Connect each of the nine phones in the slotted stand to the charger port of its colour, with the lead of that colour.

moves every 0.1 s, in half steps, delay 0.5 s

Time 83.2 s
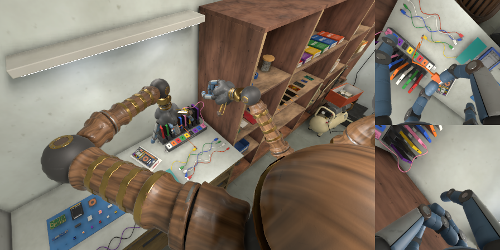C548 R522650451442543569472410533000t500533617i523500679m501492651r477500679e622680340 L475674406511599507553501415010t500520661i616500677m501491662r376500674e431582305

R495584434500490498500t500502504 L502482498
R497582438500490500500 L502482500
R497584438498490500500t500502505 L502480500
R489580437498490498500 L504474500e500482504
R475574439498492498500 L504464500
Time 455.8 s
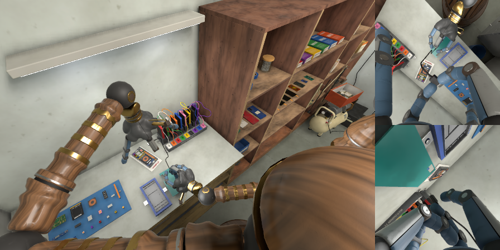C548 R467728375432534564477406525000t500533617i522500679m500492651r478500679e617679334 L456648365513599509558500418010t500514661i629500671m500484661r372500672e423590258

Rt500502504i482500490r518500490
Ri482500490r517500490
Rt500502505i482500489r518500490
Rr517500489
hold
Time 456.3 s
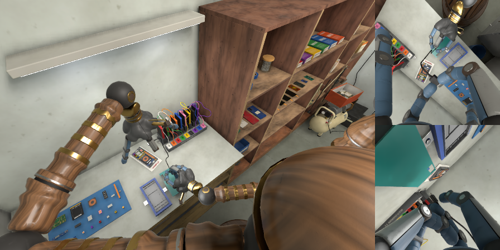C548 R467728375432535564477406526000t500533617i515500678m500492651r485500678e617679334 L456648365513599509558500418010t500514661i629500671m500484661r372500672e423590258

hold
hold
hold
Ri496501498r503499498
Rt500502504i513501503r489499502
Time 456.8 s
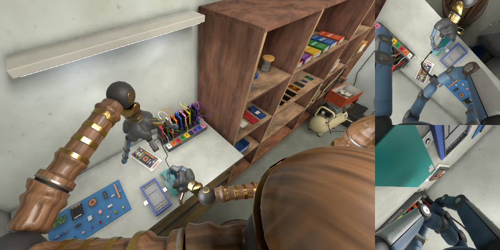C548 R467728375432535564477406526000t500533617i505499674m500492651r494501675e617679334 L456648365513599509558500418010t500514661i629500671m500484661r372500672e423590258

Ri513501503r487499503
Rt500502505i514501504r488499503
Ri509500503
hold
hold
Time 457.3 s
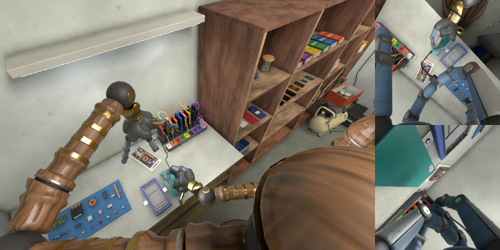C548 R467728375432535564477406526000t500533617i506499674m500492651r492501675e617679334 L456648365513599509558500418010t500514661i629500671m500484661r372500672e423590258

hold
hold
hold
R510494492t500502504
R519490483
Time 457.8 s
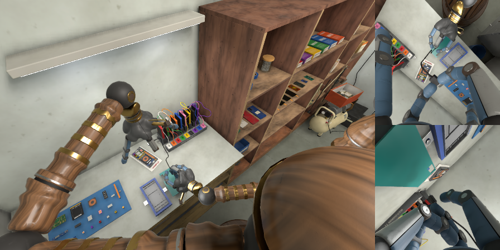C548 R467728375432535564477406526000t500533616i521500679m500492651r479500679e617679334 L456648365513599509558500418010t500514661i629500671m500484661r372500672e423590258

R529486473t500502505
R537482470
R540480466
R537480468
R529484473
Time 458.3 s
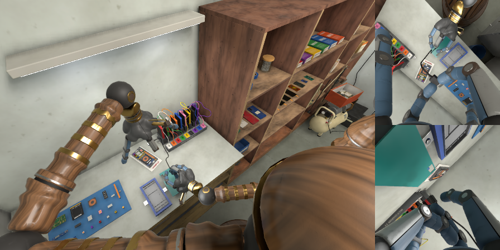C548 R468728374432535564477406526000t500533617i522500679m500492651r478500679e618679333 L456648365513599509558500418010t500514661i629500671m500484661r372500672e423590258

R521488481
R512494491
Rt500502504
hold
Rt500502505
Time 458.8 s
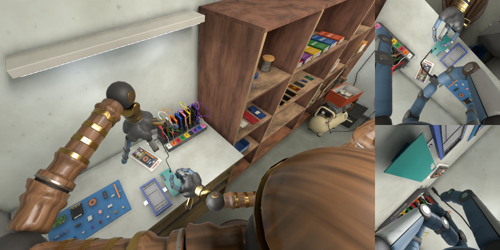C548 R477724366432535564476406526000t500533616i522500679m500492651r478500679e628680323 L456648364513599509558500418010t500514661i629500671m500484661r372500672e423590258

hold
hold
R496504510502498502500
R487510521504496502500
R479512529506496502500
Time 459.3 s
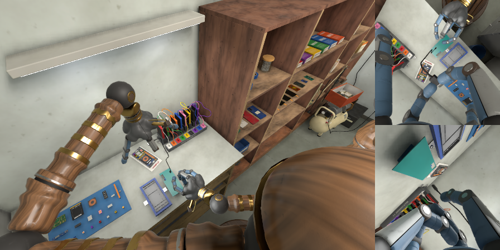C548 R479722364432535564477406526000t500533617i522500679m500492651r478500679e630679320 L456648365513599509558500418010t500514661i629500671m500484661r372500672e423590258

R475516531506498502500
R473514531t500502504
R477512527
R479510523t500502505
R481508519
R485506515
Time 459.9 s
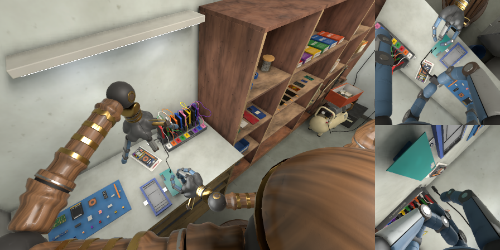C548 R476724367430532564477405523000t500533617i522500679m500492651r478500679e628680323 L456648364513599509558500418010t500514661i629500671m500484661r372500672e423590258

R491502512
R496500506
hold
R504498500
Rt500502504
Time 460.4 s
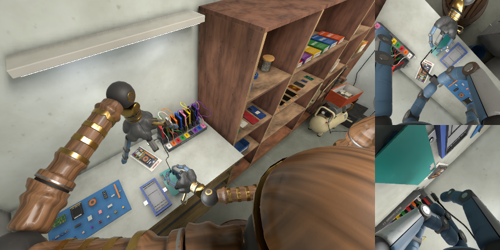C548 R469728375430530564478405521000t500533617i522500679m500492651r478500679e619680332 L456648365513599509558500418010t500514661i629500671m500484661r372500672e423590258

hold
Rt500502505
hold
hold
Ri489500499r511500499
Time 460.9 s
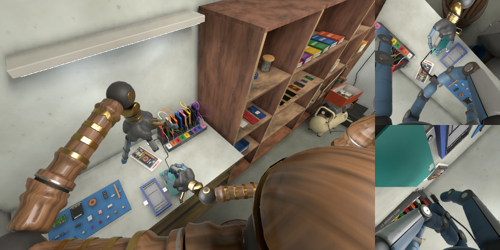C548 R467729376430531564478405521000t500533617i522500679m500492651r478500679e617679334 L456648365513599509558500418010t500514661i629500671m500484661r372500672e423590258

Ri484500495r516500495
Ri483500493r517500493
Ri482500491r517500491
Rt500502504i480500487r520500487
Ri480500487r520500487
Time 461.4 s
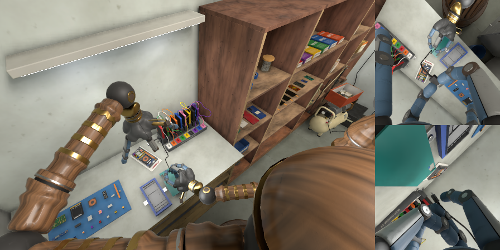C548 R467729376430531564478405521000t500533616i522500679m500492651r478500679e617679334 L456648365513599509558500418010t500514661i629500671m500484661r372500672e423590258

Rt500502505
hold
hold
Ri511500501r489500501
hold
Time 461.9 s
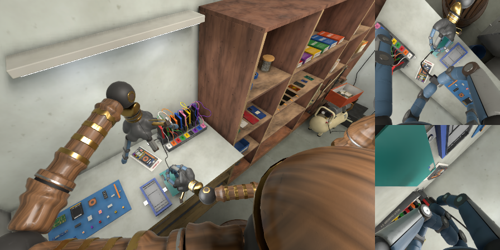C548 R467729376430531564478405521000t500533617i510500677m500492651r490500676e617679334 L456648365513599509558500418010t500514661i629500671m500484661r372500672e423590258

Ri511500501r489500501
Ri510500501r490500501
Rt500502504i503500501r497500501
Ri499500502r500500502
Rt500502505r503500502
hold
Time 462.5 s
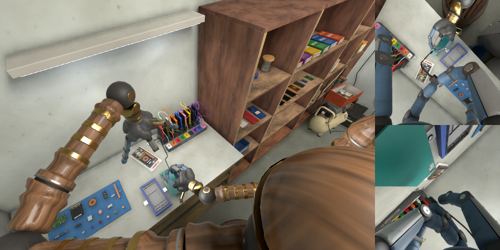C548 R467729376430531564478405521000t500533617i517500676m500492651r483500676e617679334 L456648365513599509558500418010t500514661i629500671m500484661r372500672e423590258

Ri498500500
hold
hold
R504498496500498500500
R504496492498496498500
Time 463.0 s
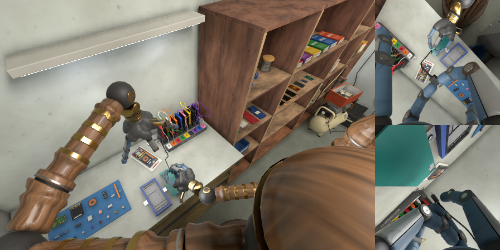C548 R467729376430531564478405521000t500533617i521500679m500492651r479500679e617679334 L456648365513599509558500418010t500514661i629500671m500484661r372500672e423590258

R504496490498496498500t500502504
R504496492498496500500
R502498494t500502505
hold
hold
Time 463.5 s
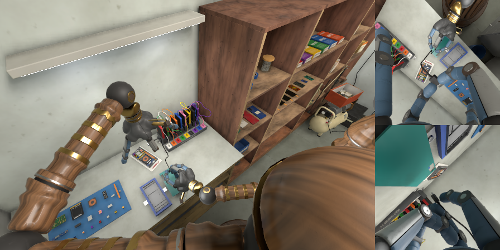C548 R467729376429531563477405521000t500533617i520500679m500492651r480500679e618679334 L456648365513599509558500418010t500514661i629500671m500484661r372500672e423590258

hold
hold
hold
Ri498500500r503500500
Rt500502504i483500493r517500493
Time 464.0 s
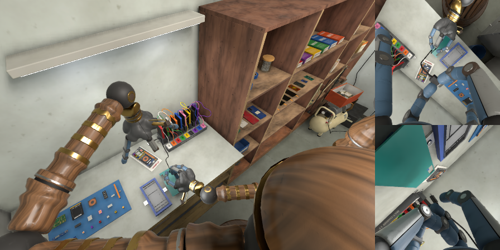C548 R467728374428532561476405522000t500533616i520500679m500492651r480500679e619680332 L456648365513599509558500418010t500514661i629500671m500484661r372500672e423590258

Ri483500492r517500492
Rt500502505i482500492r518500491
Ri483500490r517500490
Ri482500489r518500489
Ri483500489
hold
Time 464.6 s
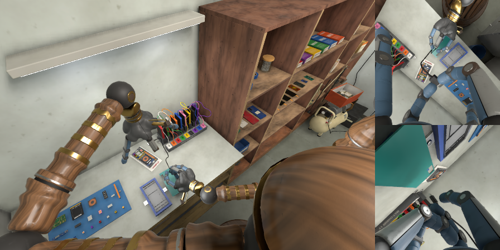C548 R467728374428532561476405522000t500533617i519500679m500492651r481500679e619680332 L456648365513599509558500418010t500514661i629500671m500484661r372500672e423590258

Rr515500490
hold
Rt500502504
hold
Rt500502505
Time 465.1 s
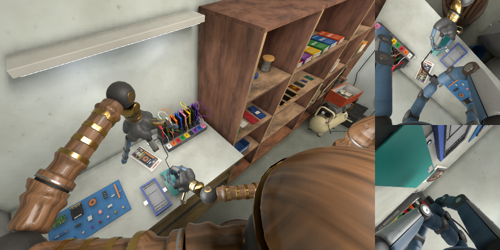C548 R467728374428532561476405522000t500533616i506500674m500492651r493500675e619680332 L456648365513599509558500418010t500514661i629500671m500484661r372500672e423590258

hold
hold
R502498502
hold
R500496506
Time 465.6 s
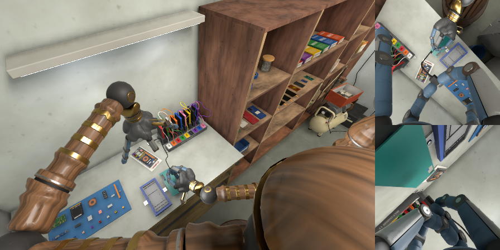C548 R467728374428532561476405522000t500533617i506500674m500492651r492501675e619680332 L456648365513599509558500418010t500514661i629500671m500484661r372500672e423590258

R498496508
R496498508t500502504
R498498506
R498498506t500502505
R500498504
hold
